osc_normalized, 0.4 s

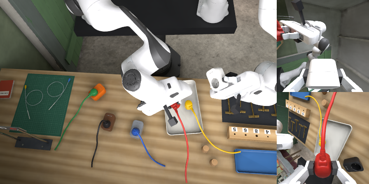R 745 100 205, -4 50 -87, 30 -82 -48, 33. L 683 270 273, 0 -87 50, 0 50 87, 49. Camera 1069 50 1083, -39 -10 -92, -4 100 -9

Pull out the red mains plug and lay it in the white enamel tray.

[0.028, 0.071, -0.311, -0.354, -0.306, 0.019, 1.00, 0.001, -0.001, 0.002, 0.000, 0.000, -0.001, 0.03]
